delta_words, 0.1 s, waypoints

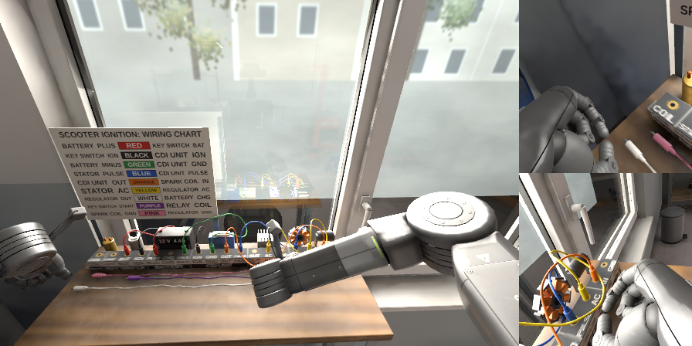R 118 469 433, -3 65 76, 100 -4 8, 0, tips 18 37 106, 19 56 107, 6 44 74, -10 40 65, -21 39 59. L -501 466 364, 7 97 23, 96 0 -29, 0, tips 17 -37 106, 19 -57 108, 6 -43 74, -10 -40 66, -22 -39 60. Base. Camera 548, 0 43 90, 100 0 0

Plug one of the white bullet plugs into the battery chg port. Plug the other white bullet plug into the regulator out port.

R left 25 up 3 near 18 tipnear 10 cw 1t500500501i500500500m500500501r500500501l500500499 L right 1 down 11 away 1 tipaway 2 ccw 5 tipright 1t500500500i500500500m500500500r499500500l501500500 B500500500
